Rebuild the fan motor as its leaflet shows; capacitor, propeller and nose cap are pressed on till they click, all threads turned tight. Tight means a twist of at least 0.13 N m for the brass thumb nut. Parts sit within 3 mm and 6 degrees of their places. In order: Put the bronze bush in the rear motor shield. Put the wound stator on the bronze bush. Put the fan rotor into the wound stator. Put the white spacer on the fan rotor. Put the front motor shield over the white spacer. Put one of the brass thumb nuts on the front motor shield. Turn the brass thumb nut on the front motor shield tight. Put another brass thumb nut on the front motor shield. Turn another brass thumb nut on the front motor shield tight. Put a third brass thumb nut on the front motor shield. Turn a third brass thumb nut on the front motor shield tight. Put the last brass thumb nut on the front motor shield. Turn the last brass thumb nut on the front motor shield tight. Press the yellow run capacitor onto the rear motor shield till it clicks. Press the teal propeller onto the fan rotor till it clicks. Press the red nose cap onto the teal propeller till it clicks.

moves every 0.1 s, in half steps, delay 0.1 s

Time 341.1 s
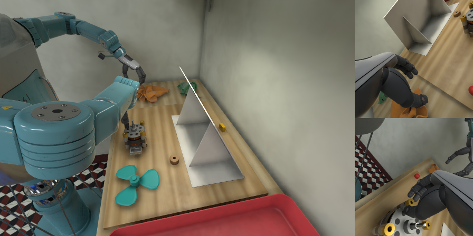C537 R449608387500600499453501588022t515529624i523565625m506565626e458545297 L445595456500600500402500519053t515487624i524420625m506419625e359533496

R498500501500402500500
R498500501500402500500
R498500501500430500500
R500500500500470500500
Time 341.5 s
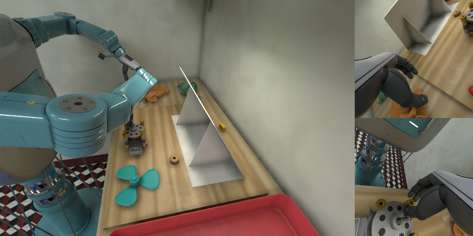C537 R449608387499600500407499538022t515529624i523565625m506565626e456550313 L445595456500600500402500519053t515487624i524420625m506419625e359533496

hold
hold
Rt500502500m500498500
R500500500500502497500t500506500i500496500m500495500
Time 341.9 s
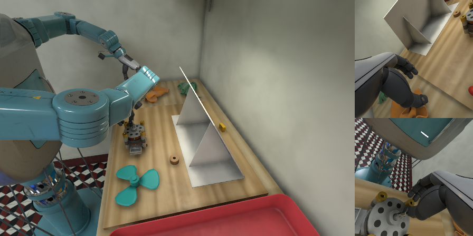C537 R449608386499600500403499525022t515529624i523565625m506565626e455550317 L445595456500600500402500520053t515487624i524420625m506419625e359533496

Rm500495500
R500500500500504500500t500501500i500496500m500494500
Ri500495500m500494500
R500500500500502500500m500494499
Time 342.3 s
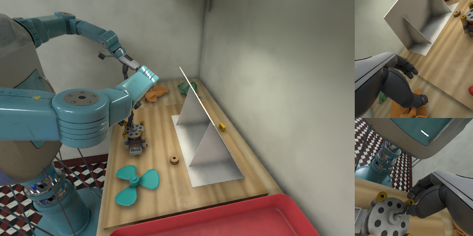C537 R449608386500600500404500527014t514531625i523561625m506560626e455550317 L445595456500600500402500519053t515487624i524420625m506419625e359533496

R500500500500502500500i500495500m500494499
R500500500500504500500i500495500m500500499
Ri500495500
R502500499500510500500t501507498i500499499m500497498
